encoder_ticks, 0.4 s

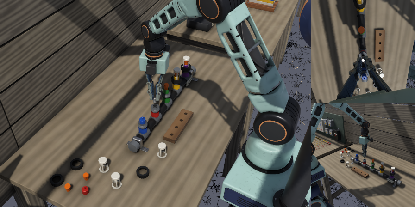R joints -5 29 -22 105 14 48 49, 496 -103 153, 0 0 -100, -96 -30 0, 11. Torso joints 416. Base. Camera -74 765 1004, 41 -63 -65, -84 -54 -1
1993,2376,1800,3246,2205,2598,2606,11,416,0,0,2048

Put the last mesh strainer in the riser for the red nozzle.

1997,2385,1803,3253,2211,2581,2600,8,416,0,0,2048
